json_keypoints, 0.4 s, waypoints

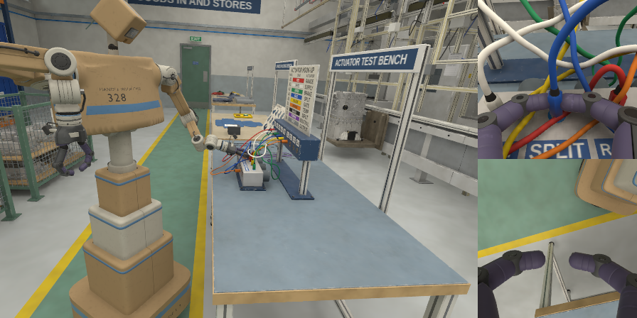R 298 -363 240, -1 0 -100, -29 96 0, 22, tips 0 -20 130, 0 19 131. L 423 515 106, 77 57 -29, 59 -81 0, 6, tips 0 10 128, 0 -13 131. Base. Camera 1059 -750 550, -47 83 -32, 86 51 5
{"right": {"points": [298.9, -362.9, 360.0, 304.0, -383.2, 240.0, 291.6, -342.6, 240.1], "thumb": [0.0, -19.9, 130.1], "index": [0.0, 19.1, 130.6]}, "left": {"points": [330.5, 447.1, 140.9, 431.0, 504.4, 106.5, 415.6, 525.4, 106.5], "thumb": [0.0, 10.0, 127.7], "index": [0.0, -12.6, 130.8]}, "base": [0.0, 0.0, 0.000]}

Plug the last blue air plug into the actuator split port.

{"right": {"points": [298.6, -362.7, 360.3, 303.7, -383.0, 240.2, 291.3, -342.7, 240.3], "thumb": [0.0, -20.1, 130.1], "index": [0.0, 19.0, 130.6]}, "left": {"points": [331.8, 447.4, 131.6, 430.0, 507.3, 95.8, 418.2, 523.5, 96.1], "thumb": [0.0, -2.5, 120.4], "index": [0.0, 11.5, 114.9]}}
